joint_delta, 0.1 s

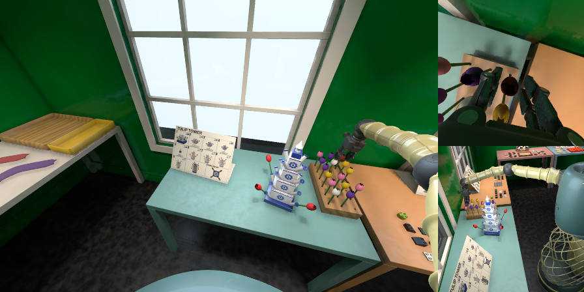R joints 96 30 44 34 -49 -66 -7, 1022 -524 151, 11 1 -99, 3 -100 0, 44. Torso joints 648. Base. Camera 134 22 789, 76 21 -61, 27 -96 0

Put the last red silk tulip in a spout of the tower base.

R494498499496502505498500
